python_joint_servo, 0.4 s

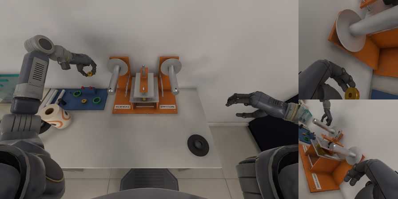R joints 97 38 -42 103 101 -104 -54, 348 -361 263, 31 35 -88, 59 66 47, 49, tips 15 15 125, 24 79 126, 6 79 125, -10 40 66, -21 39 59. L joints 50 67 -50 67 71 -82 -46, 604 341 236, 10 10 -99, -69 72 0, 24, tips 15 -25 124, 25 -64 126, 6 -65 125, -10 -42 56, -22 -42 51. Torso joints 580. Base. Head 0 54. Camera 106 0 671, 58 0 -81, 0 -100 0
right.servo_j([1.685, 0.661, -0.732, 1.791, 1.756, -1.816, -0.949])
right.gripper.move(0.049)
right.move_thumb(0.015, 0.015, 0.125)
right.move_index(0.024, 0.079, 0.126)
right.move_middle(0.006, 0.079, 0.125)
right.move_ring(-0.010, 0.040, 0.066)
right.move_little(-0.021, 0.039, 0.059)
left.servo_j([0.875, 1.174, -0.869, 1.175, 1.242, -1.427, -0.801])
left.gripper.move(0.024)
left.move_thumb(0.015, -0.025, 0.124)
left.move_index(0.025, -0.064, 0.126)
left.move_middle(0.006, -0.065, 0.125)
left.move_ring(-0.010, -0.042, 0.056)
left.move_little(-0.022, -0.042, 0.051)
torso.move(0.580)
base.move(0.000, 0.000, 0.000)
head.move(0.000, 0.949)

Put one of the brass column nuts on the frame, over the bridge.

right.servo_j([1.685, 0.661, -0.732, 1.790, 1.756, -1.817, -0.950])
right.move_thumb(0.015, 0.014, 0.125)
right.move_index(0.024, 0.078, 0.126)
right.move_middle(0.006, 0.079, 0.126)
left.servo_j([0.871, 1.312, -0.809, 1.285, 1.318, -1.573, -0.642])
left.gripper.move(0.009)
left.move_thumb(0.017, -0.041, 0.120)
left.move_index(0.023, -0.054, 0.123)
left.move_middle(0.006, -0.059, 0.123)
left.move_little(-0.021, -0.041, 0.051)
